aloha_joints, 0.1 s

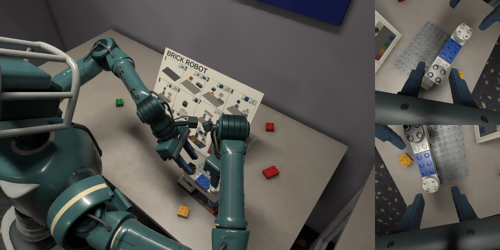R joints 106 70 -78 112 -71 111 -48, 373 -319 188, -1 5 -100, 100 8 0, 46. L joints 111 -6 -88 95 89 -64 45, 349 -216 164, 24 -47 -85, -87 -49 2, 41. Torso joints 259. Base. Camera 48 -581 856, 42 52 -74, 77 -64 -2
[1.932, -0.096, -1.533, 1.662, 1.561, -1.117, 0.793, 0.38, 1.851, 1.216, -1.356, 1.948, -1.244, 1.942, -0.838, 0.42, 0.259, 0.000, 0.000, 0.000]

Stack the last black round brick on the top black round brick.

[1.966, 0.020, -1.500, 1.751, 1.617, -1.144, 0.766, 0.42, 1.833, 1.192, -1.346, 1.891, -1.191, 1.867, -0.770, 0.42, 0.259, 0.000, 0.000, 0.000]
